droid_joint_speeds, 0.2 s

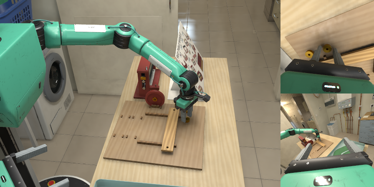R joints -5 47 51 126 -68 75 -20, 430 -428 445, 69 71 -16, 70 -70 -11, 110. L joints 79 25 -103 57 -89 70 0, 740 229 41, 0 0 -100, -55 -84 0, 40. Torso joints 709. Base. Camera 737 -846 984, -15 79 -60, 99 14 -7

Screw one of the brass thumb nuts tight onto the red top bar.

[0.00, 0.00, 0.00, 0.00, 0.00, 0.00, 0.00, 0.00, -0.07, -0.04, -0.01, -0.08, -0.02, -0.07, -0.05, 0.64, -0.001, 0.000, 0.000, 0.00]
